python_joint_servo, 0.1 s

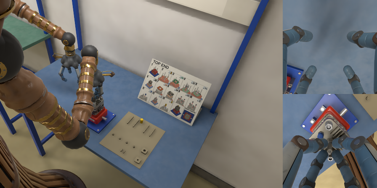R joints 12 16 -61 104 15 -110 -144, 478 83 205, 0 0 -100, -96 -29 0, 19, tips 0 -19 179, 20 0 179, 0 20 179, -19 0 179. L joints 73 70 -129 103 57 -60 -43, 499 396 115, 0 0 -100, -1 100 0, 101, tips 0 60 179, 61 0 179, 0 -60 179, -60 0 179. Torso joints 692. Base. Camera 73 -745 1108, 49 52 -69, 78 -62 9
right.servo_j([0.214, 0.280, -1.073, 1.808, 0.259, -1.928, -2.505])
right.gripper.move(0.019)
right.move_thumb(0.000, -0.019, 0.179)
right.move_index(0.020, 0.000, 0.179)
right.move_middle(0.000, 0.020, 0.179)
right.move_ring(-0.019, 0.000, 0.179)
left.servo_j([1.266, 1.216, -2.255, 1.797, 0.995, -1.049, -0.743])
left.gripper.move(0.101)
left.move_thumb(0.000, 0.060, 0.179)
left.move_index(0.061, 0.000, 0.179)
left.move_middle(0.000, -0.060, 0.179)
left.move_ring(-0.060, 0.000, 0.179)
torso.move(0.692)
base.move(0.000, 0.000, 0.000)

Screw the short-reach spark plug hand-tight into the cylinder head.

right.servo_j([0.228, 0.283, -1.086, 1.807, 0.271, -1.922, -2.572])
right.gripper.move(0.020)
right.move_index(0.019, 0.000, 0.179)
left.move_index(0.062, 0.000, 0.179)
